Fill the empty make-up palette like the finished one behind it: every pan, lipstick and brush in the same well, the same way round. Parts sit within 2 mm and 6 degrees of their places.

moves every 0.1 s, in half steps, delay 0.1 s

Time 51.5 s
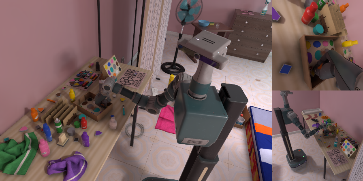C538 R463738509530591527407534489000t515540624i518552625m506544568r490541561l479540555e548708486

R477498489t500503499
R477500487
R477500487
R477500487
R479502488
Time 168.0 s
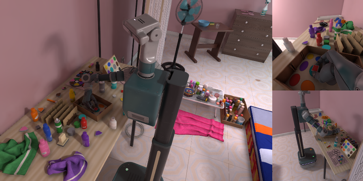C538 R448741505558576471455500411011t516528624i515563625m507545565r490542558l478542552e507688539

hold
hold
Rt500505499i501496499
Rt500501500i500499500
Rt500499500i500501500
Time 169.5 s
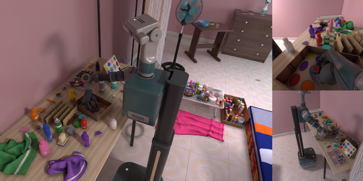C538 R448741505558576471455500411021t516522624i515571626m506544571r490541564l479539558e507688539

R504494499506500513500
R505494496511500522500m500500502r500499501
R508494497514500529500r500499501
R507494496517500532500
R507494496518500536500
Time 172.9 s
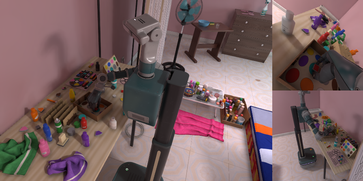C538 R450741506500600500454500411014t515527624i515567626m506544574r490540566l479539559e535681548

Rt500504500i501494500
Rt501503499i501495499m500500499
Rt501507498i501492497m500500497r500500497l500500498
Rl501500497
Rt500510498i501492498m500500497r500500497
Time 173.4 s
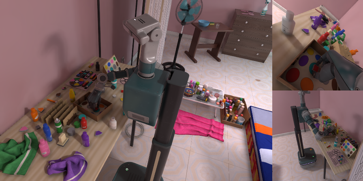C538 R450740506500600500454500411011t515528625i515563626m506544573r490540565l479539559e535681549

Rm500500497r500500497l501500498
Rm500500497l500500498
Rt501508498i501491498m500500497r500500497l500500498
hold
Rm500500497r499501498l500501498
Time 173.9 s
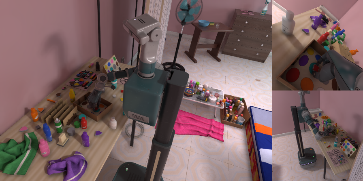C538 R450740506500600500454500411010t515529625i515564626m506544568r491540560l479539555e535681549

hold
hold
R499484498m500500498r500501499l500501499
R499468503500502500500
R494454519500512500500
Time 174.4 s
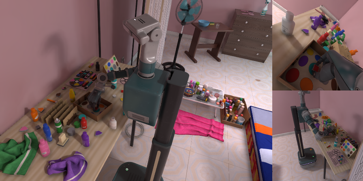C538 R449739506500600500454500411010t515529625i515563626m507544565r490541558l478541553e535681549

R488448540500522500500
R480442566500534500500
R475440582500540500500
R470446594500548500500
R470454599502552499500
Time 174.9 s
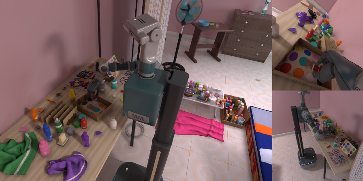C538 R445725521500600500433500426010t515529625i515563626m507544564r490541558l478541552e538674553

R473460602502554499500
R475462603502554499500
R478462606501556502500
R483462607500558500500
R487462608502560499500
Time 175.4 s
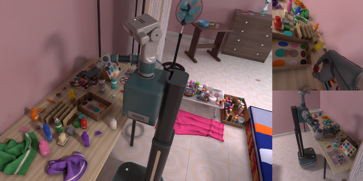C538 R438715548500600500406500466010t515529625i515563626m507544564r490541558l478541552e541666556

R494462608502562499500
R502462607503564501500
R512462606503566501500
R522462604502566499500
R530460602500566500500
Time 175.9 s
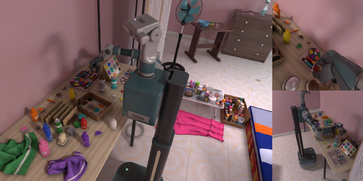C538 R438706575500600500402500521010t515529625i515563626m507544564r490541558l478541552e543660558

R541462598500568500500
R552464592502568499500
R563472589502568499500
R570482584502566499500
R580492581502566499500
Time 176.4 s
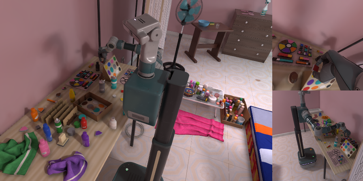C538 R451697600500600500431500572010t515529625i515563626m507544564r490541558l478541552e547654559

R586500575500564500500
R588520568500560500500
R585540560501556497500
R580560551501550497500
R578570544500546500500
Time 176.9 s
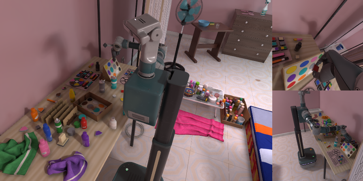C538 R472703619500600500477500597010t515529625i515563626m507544564r490542558l478541552e553648559

R577576542500544500500
R576576540502542499500e494518500
R573574537502540499500
R568566534502538499500
R563560530500534500500
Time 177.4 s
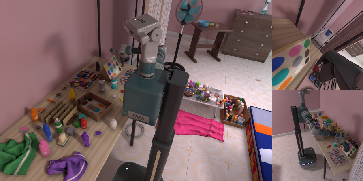C538 R491722630500600500514500599010t515529625i515563626m507544564r490542558l478541552e554650558

R555552526500528500500
R542544518502522499500
R527538510501514497500
R514530504499508498500
R506518500
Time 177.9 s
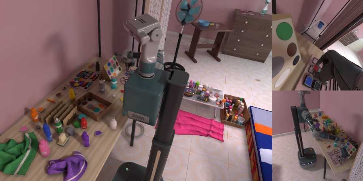C538 R501734635500600500534500594010t515529625i515563626m507544564r490542558l478541552e552658557

R503508497
R501504497
hold
hold
hold
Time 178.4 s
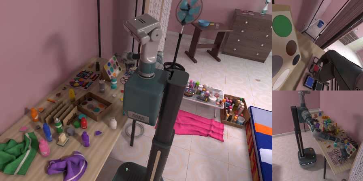C538 R502737636500600499534500594010t515529625i515563626m507544564r490541558l478541552e550660556

hold
hold
R503496495
hold
hold
R501496497
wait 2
R501500496
R499500496
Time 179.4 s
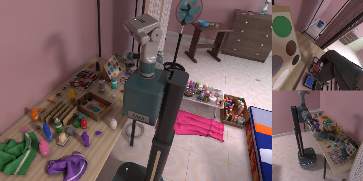C538 R502736636500600500534500594010t515529625i515563626m507544564r490542558l478541552e550660557

R499504496
R499504498
R501506497
R501504497
R501504497
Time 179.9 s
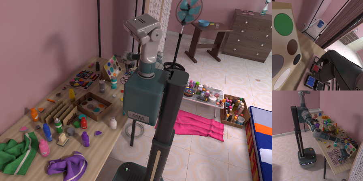C538 R501738636500600499534500594010t515529625i515563626m507544564r490542558l478541552e550661556

R501502497
hold
R501500496
hold
hold
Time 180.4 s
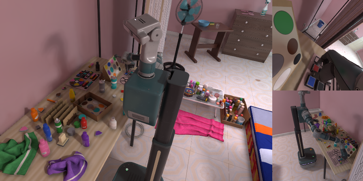C538 R501739636500600500534500594010t515529625i515563626m507544564r490541558l478541552e549662556

hold
R501498497
Rt501506498i501493498
Rt500502500i500498500
Rt500499500i500501500
Rt500499500i500501500
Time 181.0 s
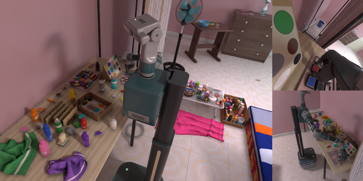C538 R501739636500600500534500594011t515528625i515564626m507544564r490542558l478541552e549662556

Rt500498500i500502500
Rt500498500i500503500
Rt500497500i499504500
Rm500500501
Rt501500500i500502500m500500502r500500502l500500502
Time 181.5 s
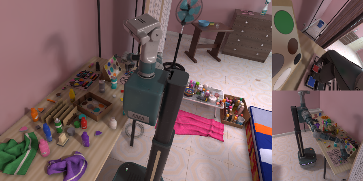C538 R501739636500600500534500594016t515525625i515568626m507544564r490541558l478541552e549662556

hold
Rm500500502
R501496497i500502499m500500502r500499501l500499501
Rr500499501
Ri500501500
R501496497i500499500m500499503r500500502l501500502
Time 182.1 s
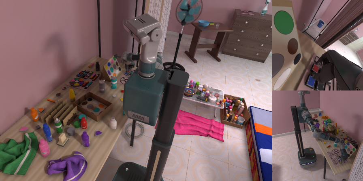C538 R501739636500600500534500594017t515525625i515570625m507544567r490541560l478540555e549662556

R501494497
R501494497m500500502r500500502
R503492497i500499500m500500502r500500502l500500502
R503490497m500500502r500500502
R501486497m500500502r500500502
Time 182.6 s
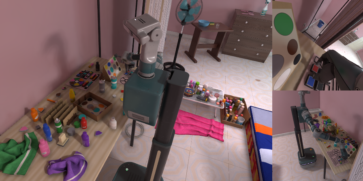C538 R501738636500600500534500594016t515525625i515569625m507543571r490540564l478540558e550661556

R501486496i500499500m500500502r500500502l500499501
Rm500500502
hold
R501498497m499501501l501500501
hold
R501494497i500501500
R501482497m500500501
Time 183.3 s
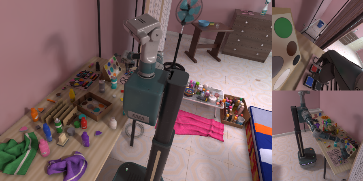C538 R501736636500600500534500594016t515525625i515568625m506544574r490540566l479539560e550660557

R501466496503500501500
R491450484503496501500
R476440472500488500500
R456436456499478498500i500499500
R438438440499470498500
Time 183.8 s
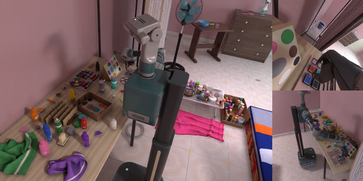C538 R499727633500600501531499595016t515525625i515569625m506543574r490541566l479539560e553654557

R428440429499466498500
R425438428497466499500
R427438427499466498500
R427438427499466498500
R427438427499464498500
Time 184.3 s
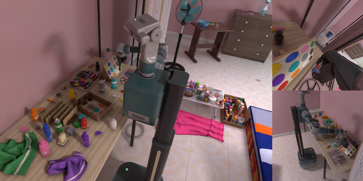C538 R482712617502600501503499600016t515525625i515569625m506543574r490541566l479539560e555647558

R427440425499464498500
R426444423499464498500
R425448422499464498500
R422464418499462498500
R421484415501460497500
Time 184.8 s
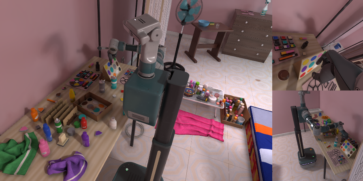C538 R463697598504600502472499596016t515525625i515569625m506543574r490541566l479539560e551651559

R420502411501460497500e446542497
R421510408501460497500
R423512408501458497500
R425512407501458497500
R425512409503460497500
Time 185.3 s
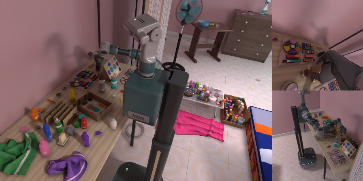C538 R443697577506600505440500580016t515525625i515569625m506543574r490541566l479539560e537662557

R427512406504460499500
R428512404502460499500
R432512403502458499500
R432512403502458499500
R434512402502458499500e440518478
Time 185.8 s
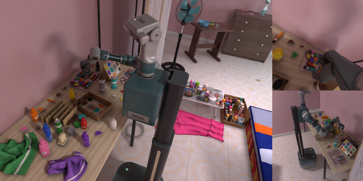C538 R424701553506599509416500554016t515525625i515569625m506543574r490541566l479539560e521671553

R436512401502460499500e439514476
R437512401502460499500
R437512399503460501500
R439512398503458501500
R441514399503460501500
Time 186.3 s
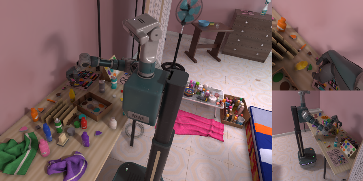C538 R407704529503599513402500521016t515525625i515569625m506543574r490541566l479539560e505676546

R443518399500460500500
R445520398500460500500
R444518396501460502500
R445518398501460502500
R447520397500460500500
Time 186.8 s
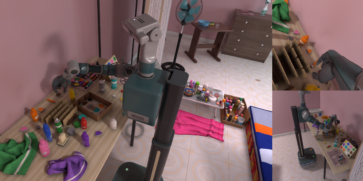C538 R391709504498599514401500485016t515525625i515569625m506543574r490541566l479539560e489679535

R447518397500460500500e441492448
R448520395499460503500
R449518397499460503500
R451520398500460500500
R453528404501462502500
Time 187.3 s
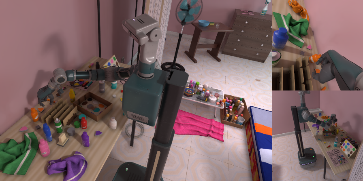C538 R377714478493599512413500451016t515525625i515569625m506543574r490541566l479539560e474678520

R459540415501468502500
R470552434501476502500
R480558454500482500500
R489558474498490501500
R496550487499494503500
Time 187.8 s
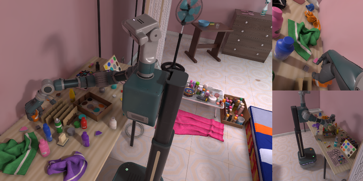C538 R367725459491599511428501430016t515525625i515569625m506543574r490541566l479539560e463677502

R500534494501498502500
R501522497
R501510497
R504506499
hold
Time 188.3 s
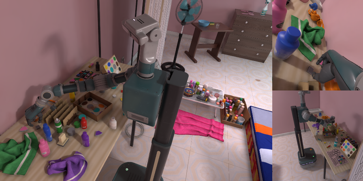C538 R366734457490599510430500429016t515525625i515569625m506543574r490541566l479539560e463679498

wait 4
R502500499
hold
R502500499
hold
hold
hold
Re501510485
R501498497e504518475
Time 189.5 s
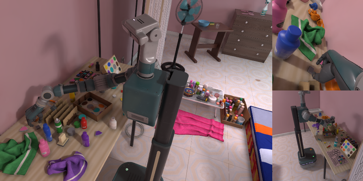C538 R366734457490599510430500429016t515525625i515569625m506543574r490541566l479539560e464679498

Re507522470
Re506518473
hold
hold
hold
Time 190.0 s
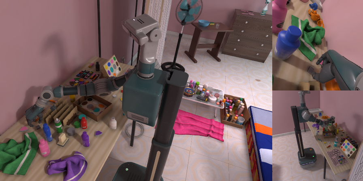C538 R366734457490599510430500429016t515525625i515569625m506543574r490541566l479539560e465684492

R507498502500502500500
R511498503500504500500
R509500503
hold
hold
hold
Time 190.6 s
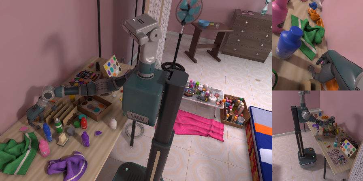C538 R368734458490599510429500430016t515525625i515569625m506543574r490541566l479539560e466685494

hold
R502504499e495492504
R500508500e493490504
R498510501e492490503
R499510498e494492500
R501510497e496492501
